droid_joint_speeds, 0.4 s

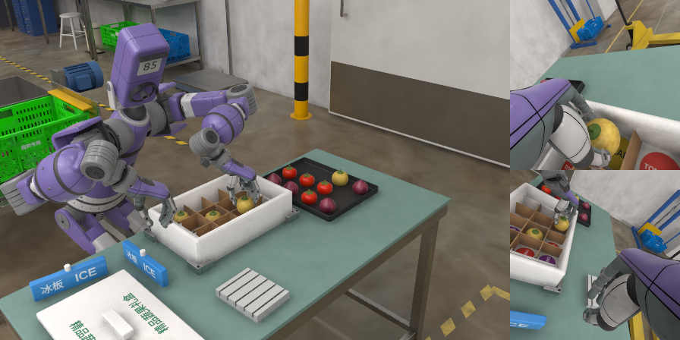R joints 145 79 -83 87 117 -88 -37, 479 -391 233, 0 0 -100, 62 78 0, 14, tips 15 32 124, 21 62 125, 4 62 125, -13 62 122. L joints 136 11 -96 103 64 -99 121, 533 -39 108, 8 -7 -99, -87 -49 -3, 28, tips 15 -17 125, 15 -75 125, 6 -45 63, -10 -43 56. Torso joints 298. Base. Camera 1194 -1212 905, -42 79 -46, 89 45 -4

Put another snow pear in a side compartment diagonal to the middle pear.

[0.00, 0.00, 0.00, 0.00, 0.00, 0.00, 0.00, 0.85, 0.000, 0.000, 0.000, 0.000, 0.000, 0.000, 0.000, 0.000, 0.000, 0.000, 0.000, 0.000, -0.16, -0.01, -0.10, 0.02, -0.17, 0.06, 0.09, 0.87, 0.000, 0.000, 0.000, 0.000, 0.000, 0.000, 0.000, 0.000, 0.000, 0.000, 0.000, 0.000, 0.000, 0.000, 0.000, 0.000]
